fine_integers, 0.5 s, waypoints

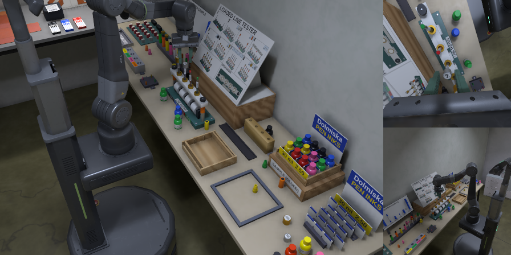R 439 120 246, -1 0 -100, -94 33 1, 33. Base. Camera -170 -1174 1088, 33 68 -65, 89 -45 -1
43941,12015,24635,18147,-25573,-36,3259,0,0,0

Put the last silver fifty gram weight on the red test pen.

43318,-425,25901,19893,-24083,193,3259,21,-71,2
